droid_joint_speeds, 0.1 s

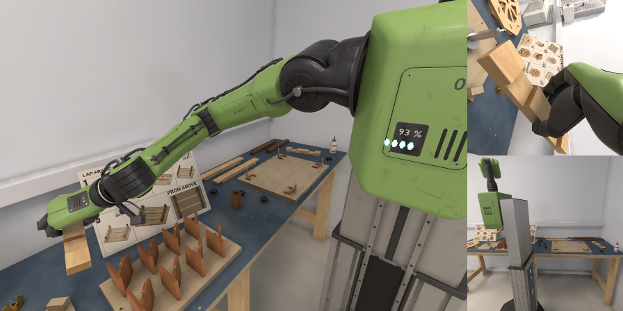R joints -19 70 112 -64 37, 444 -553 242, 5 -71 -70, 98 -10 17, 35, tips 16 20 124, 24 70 126, 6 70 125, -10 43 55. Torso joints 832. Base. Camera 455 3 567, -66 -65 -37, -70 72 -3

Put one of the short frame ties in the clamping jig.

[-0.06, 0.07, 0.02, 0.00, 0.09, 0.80, 0.000, 0.000, 0.000, 0.000, 0.000, 0.000, 0.000, 0.000, 0.000, 0.000, 0.000, 0.000, 0.000, -0.290, 0.000, 0.00]
